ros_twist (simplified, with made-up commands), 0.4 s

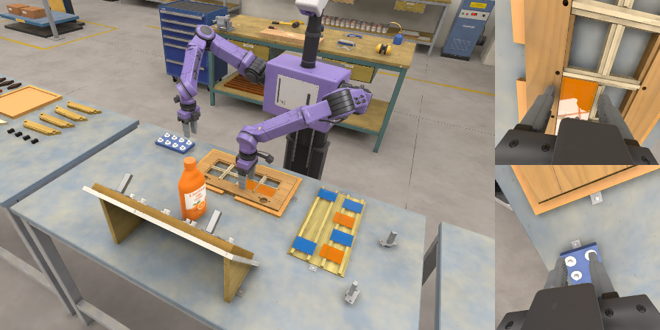R 438 -349 107, 0 0 -100, 100 -1 0, 35. L 483 0 34, 0 0 -100, -99 -14 0, 67. Base. Camera 1292 537 865, -66 -44 -61, -58 82 4

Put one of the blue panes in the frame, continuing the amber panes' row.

right_twist: {linear: {x: 0.000, y: 0.000, z: 0.000}, angular: {x: 0.00, y: 0.00, z: 0.00}}
right_gripper: {position: 0.035}
left_twist: {linear: {x: -0.053, y: 0.111, z: 0.070}, angular: {x: 0.00, y: 0.00, z: 0.00}}
left_gripper: {position: 0.067}
cmd_vel: {linear: {x: 0.000, y: 0.000}, angular: {z: 0.000}}
